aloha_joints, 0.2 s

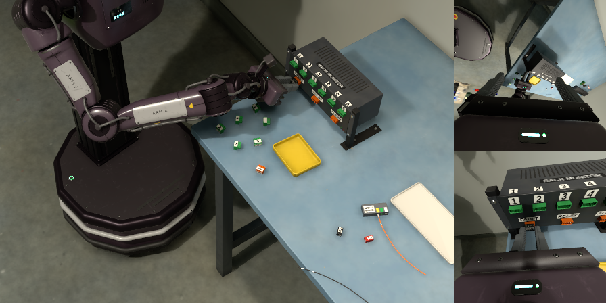R joints 42 3 -52 82 -51 -19 -139, 485 242 870, 14 86 -50, 99 -16 0, 19. L joints 50 136 -17 125 -73 50 -130, 317 400 1140, 38 -16 -91, 86 41 29, 110. Torso joints 643. Camera 1350 -817 2387, -43 41 -80, 69 73 0
[0.877, 2.370, -0.298, 2.184, -1.267, 0.881, -2.268, 1.00, 0.741, 0.058, -0.902, 1.434, -0.883, -0.338, -2.423, 0.17, 0.643]

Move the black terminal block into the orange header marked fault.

[0.878, 2.370, -0.297, 2.184, -1.267, 0.881, -2.267, 1.00, 0.739, 0.062, -0.900, 1.440, -0.886, -0.339, -2.419, 0.35, 0.643]
